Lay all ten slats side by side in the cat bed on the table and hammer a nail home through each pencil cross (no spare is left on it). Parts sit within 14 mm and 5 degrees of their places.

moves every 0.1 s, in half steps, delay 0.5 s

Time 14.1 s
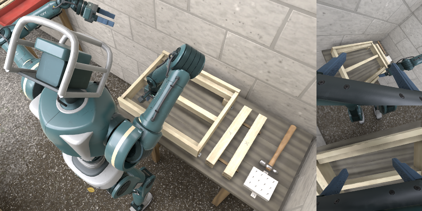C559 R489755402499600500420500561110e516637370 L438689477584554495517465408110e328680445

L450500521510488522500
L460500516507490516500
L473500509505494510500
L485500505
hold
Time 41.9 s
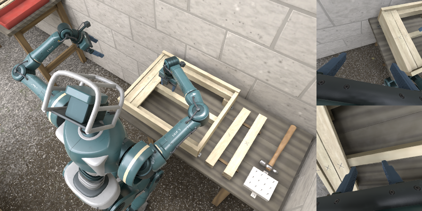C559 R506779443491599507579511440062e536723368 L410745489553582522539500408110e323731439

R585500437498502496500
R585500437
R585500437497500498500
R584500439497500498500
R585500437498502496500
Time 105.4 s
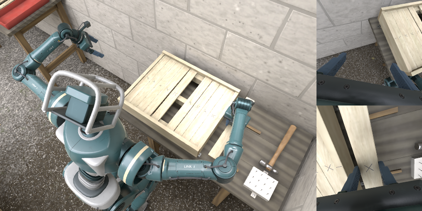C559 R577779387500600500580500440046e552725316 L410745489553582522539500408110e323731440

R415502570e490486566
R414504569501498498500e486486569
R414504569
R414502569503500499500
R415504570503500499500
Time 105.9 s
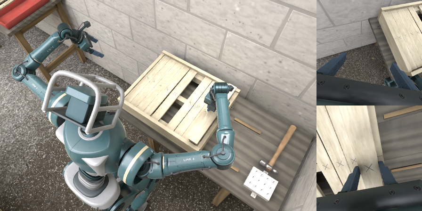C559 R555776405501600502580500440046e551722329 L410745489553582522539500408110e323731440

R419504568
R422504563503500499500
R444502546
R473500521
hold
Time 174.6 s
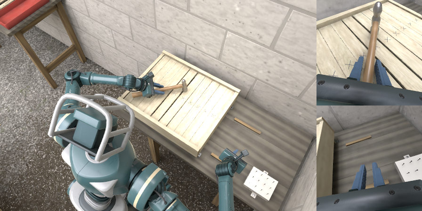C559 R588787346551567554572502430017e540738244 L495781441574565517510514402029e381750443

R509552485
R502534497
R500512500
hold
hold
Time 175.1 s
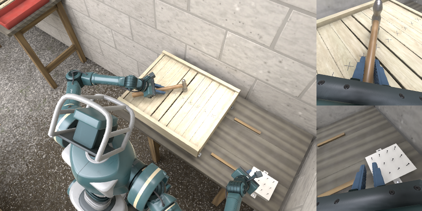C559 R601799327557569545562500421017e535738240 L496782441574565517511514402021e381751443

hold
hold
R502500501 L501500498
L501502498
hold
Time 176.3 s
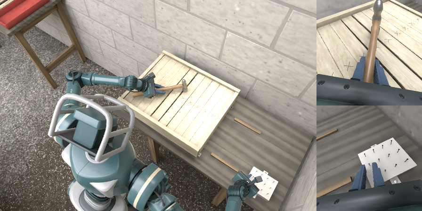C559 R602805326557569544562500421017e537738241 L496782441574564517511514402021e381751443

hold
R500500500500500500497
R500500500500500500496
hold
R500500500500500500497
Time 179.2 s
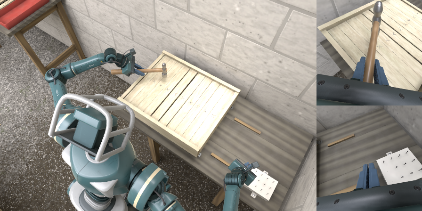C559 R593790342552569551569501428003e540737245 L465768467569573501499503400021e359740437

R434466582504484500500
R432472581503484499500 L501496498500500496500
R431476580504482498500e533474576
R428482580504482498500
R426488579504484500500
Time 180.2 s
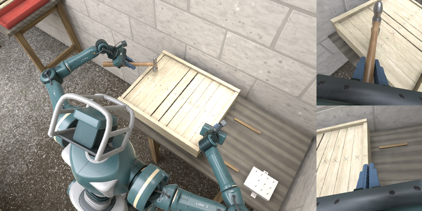C559 R558773386535564568588503452003e560728277 L456767474567574498497500400021e356738436

R421502576505484499500e494498599
R421504576505484499500
R422504574503482499500
R419502575503482499500e472502593
R420502573503484499500e467498590
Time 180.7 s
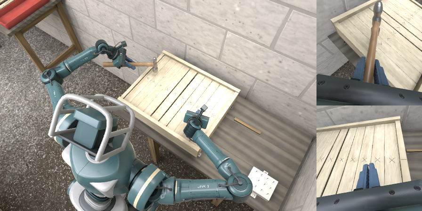C559 R537774407525562574594503466003e562726303 L456766474568574498497500400021e356739436

R419500575504484498500e464504586
R421498576505482499500e460510581
R422502574504482500500e457508575
R421502576503484499500e450506575
R421502576504484498500e444506573
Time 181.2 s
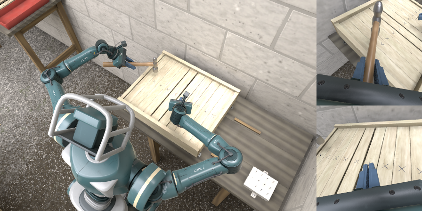C559 R516775427514559579598503480003e557726328 L456767474567574498497500400021e356739436

R426502567505484499500e445506563
R453502542503490499500e465506538
hold
hold
L501498498499500497500
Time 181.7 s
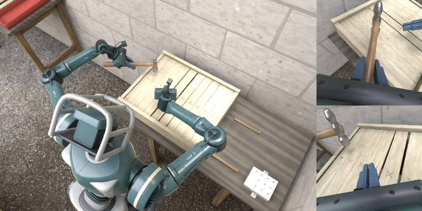C559 R495775448502557582600502496003e544728349 L456767474568574498497500400021e356739436

hold
hold
hold
hold
hold
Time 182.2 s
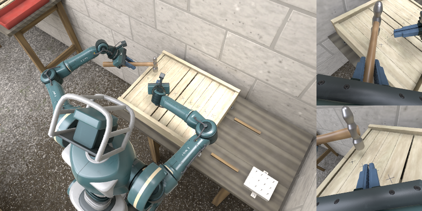C559 R489775454499556583600502500003e540728354 L456767474568574498497500400021e356739436

R475504522500494500500
R452510544503490499500
R457522540503492499500
R482530517
R495522504
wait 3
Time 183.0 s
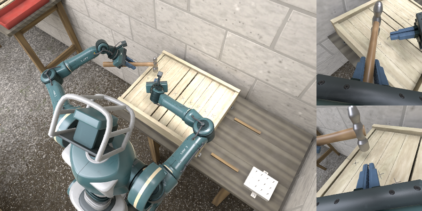C559 R483777459495555583600502504003e534731359 L456767474568574498497500400021e356739436

R501506498
R501512498
R500514500e499500502
R500512500e496500502
R500510500
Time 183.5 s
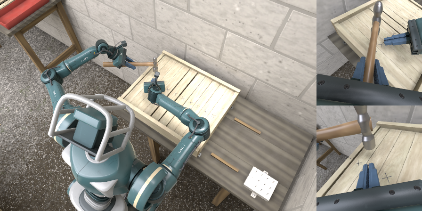C559 R482781460495555584600502505003e534734360 L456767474568574498497500400021e356739436

R501510498 L500496500
R502514501
R500514500
R500514500
R500510500500500500497
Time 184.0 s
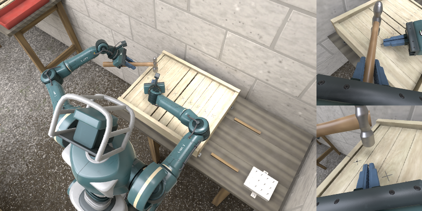C559 R482783460495554584600502505003e533735360 L456766474568574498497500400021e356739436

hold
R500510500497500501500
hold
hold
hold
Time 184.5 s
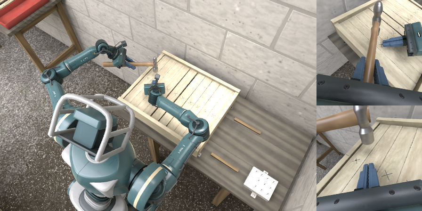C559 R482785460495554584600502505002e533737360 L456766474568574498497500400021e356739436

hold
R500508500
R500504500496500500500
R500504500488500500500
R500504500482500499500
R500502500478500498500
R500504500479500499500
R500506500487500499500
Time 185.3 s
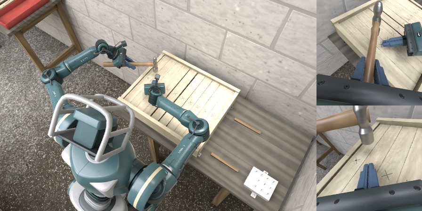C559 R482785460495555584600502505001e533736360 L456767474568574498497500400021e356739436

R500508500
R500512500
hold
R500514500
hold
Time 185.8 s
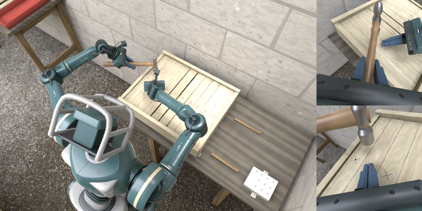C559 R482785461495567574600502505001e530729363 L456767474568574498497500400021e356739436

hold
R500510500
R500506500496500500500
R500504500488500500500
R501504503482500499500
R501504503479500499500
R501506503482500499500
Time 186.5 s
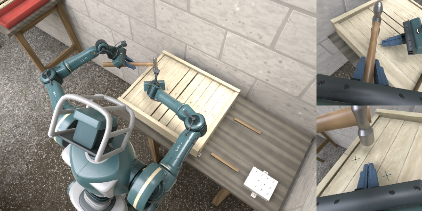C559 R482785461495566575600501505001e530730363 L456766474568574498497500400021e356739436

R500506500488500500500
R500508500
hold
R500510500498500499500
hold
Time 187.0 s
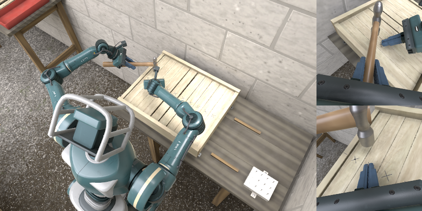C559 R482785461495575566600502505001e526727365 L456767474568574498497500400021e356739436

hold
L502492462519500495500
L504486428537500492500
L501490437530502493500
L493508477
L482544503
L474566508
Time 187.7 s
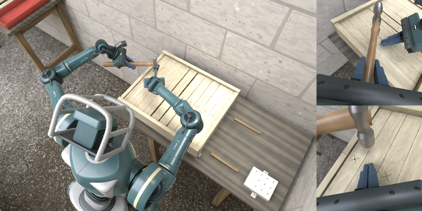C559 R482785461495577564600502505001e526727365 L456766473568574499497501400021e354738435

L485532502
L503484495
L520452494
L524452496
L500506504
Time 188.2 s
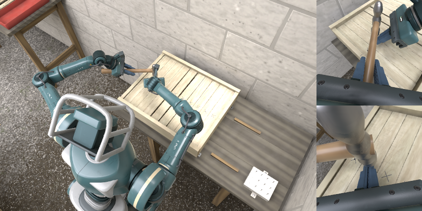C559 R482785461495577564600502505001e526727365 L454771464570571511497518402021e346738429

L476558509
L479540504
L501486494
L517456492
L521458496
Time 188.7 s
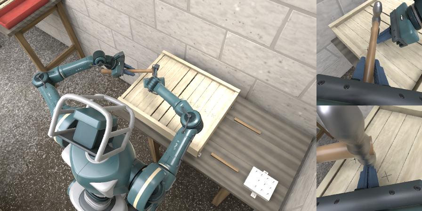C559 R482785461495577564600502505001e526727365 L456766463570571511496518402021e348738430

L499508506
L479556508
L482536503
L501484494
L519446493
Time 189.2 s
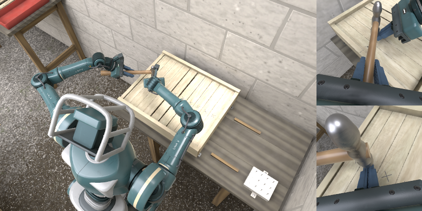C559 R482785461495577564600502505001e526727365 L455768463569571511496518402021e348738430

L521444496
L500502504
L477564507
L482548503
L503488502498500499500
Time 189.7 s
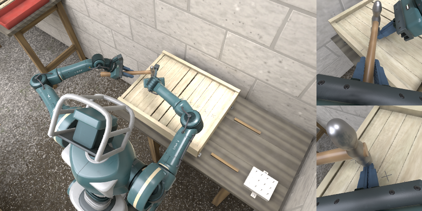C559 R482785461495577564600502505001e526727365 L454771464569571511497518402021e347738430

L517458534480502502500e541496532
Re497498501 L522454567463502499500
L517466557472500497500
L508486521490498497500
hold
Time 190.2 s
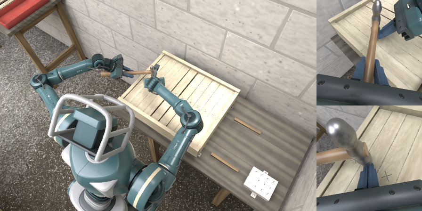C559 R482785461496577564600502505001e526727365 L453773464571570511498518402021e346739429

hold
hold
hold
hold
L501500503
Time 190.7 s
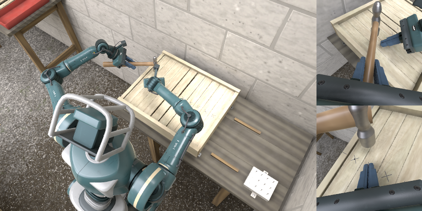C559 R482785461495577564600502505001e525726365 L457766474569572498497500400021e356739436

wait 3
L502494459520500498500
L507482423536500494500
L522434422529504483500
L527412460509504477500
L489520503500498512500
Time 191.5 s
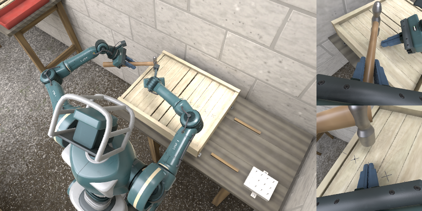C559 R482785461495577564600502505001e526726365 L457766474569572498497501400021e356739436

L445646530500492547500
R500508500 L452624525499494528500
R500500500500500500500 L500498500499500497500
hold
hold
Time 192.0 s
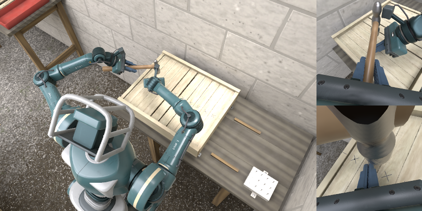C559 R482785461496576564600502505001e525726365 L460755461574566511498519402021e350737432

hold
hold
L501496498
L501488505
L504482516494504494500
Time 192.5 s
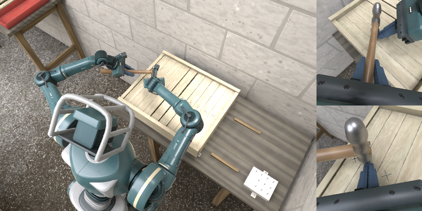C559 R482785461496577564600502505001e526726365 L454770464561578514498519402021e350738432

L508478529487502487500
L510484534480502483500
L510488534477502484500
L510490530481502486500
L506492518489500491500
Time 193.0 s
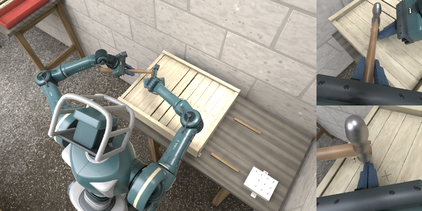C559 R482785461496577564600502505001e526726365 L455769466562578511496517401021e351738433

hold
L500496500
R500500500
hold
hold
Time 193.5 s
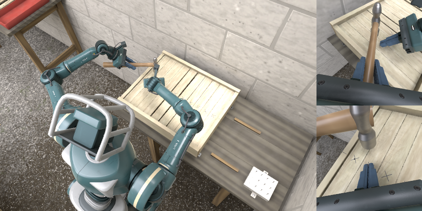C559 R482785461496577564600502505001e526726365 L457766474570571497495500400021e356740436

R500500500500500500515
hold
hold
hold
R499500497
R500494484
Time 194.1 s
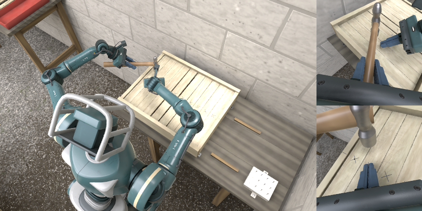C559 R482785461496577564600502505007e526726365 L457766474570572497496500400021e356740436

R504488470504500500500
R504484463516500500500
R504482463526500499500
R502478462532500501500
R503476460535500500500
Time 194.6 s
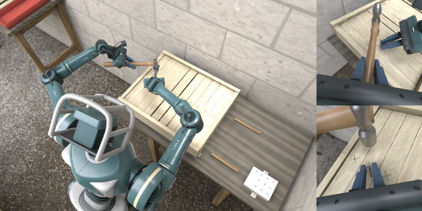C559 R482785460496577564600502505016e526726364 L457766474570572497496500400021e356740436

R502478462532498501500
R503480469528498501500
R500488484518500501500e517518484
hold
hold
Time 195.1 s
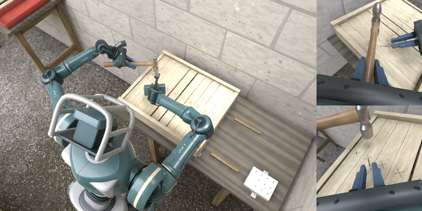C559 R483780450496560580600500505016e538726356 L457766474570572497496500400021e356740436

R500500500
L500494500
L495478501
L486462503
L469456509
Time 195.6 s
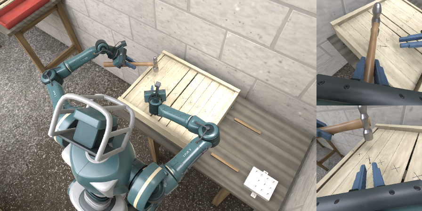C559 R483777446495548587600500505016e542731352 L457766474570572497496500400021e356740436

L452462513499498495500
L448470515
L455476512499498497500
L474486508
hold
hold
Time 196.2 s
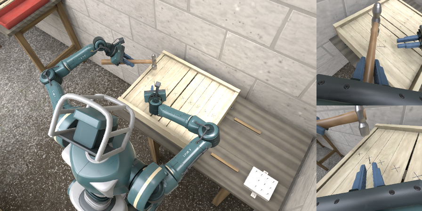C559 R483777446495549587600500505016e542731352 L453759475570572497496500400021e353738434

hold
hold
hold
L499496497
hold
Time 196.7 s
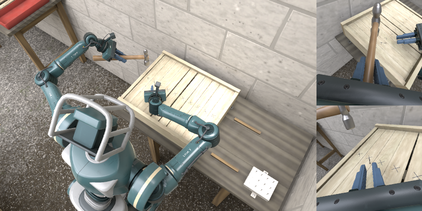C559 R483777446495549587600500505016e542731352 L445756477570571497497500400021e351737433

hold
L500496500
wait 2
B500501500
B501506500
B502512500
B502519500
B503525501
B503529501
B504533501
